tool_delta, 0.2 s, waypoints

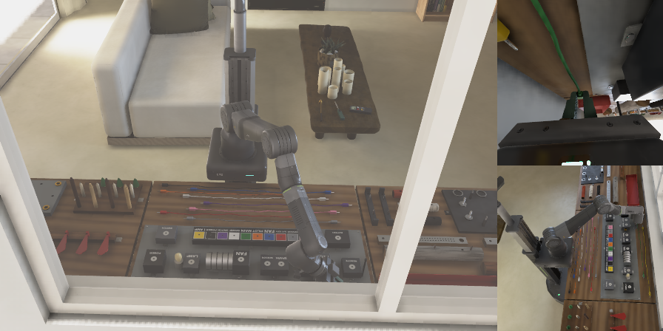R 333 1385 1048, 72 69 -11, 15 1 99, 11. Base. Camera 1422, 0 63 78, 100 0 0

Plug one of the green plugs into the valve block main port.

R484508484492512492490 B500500500
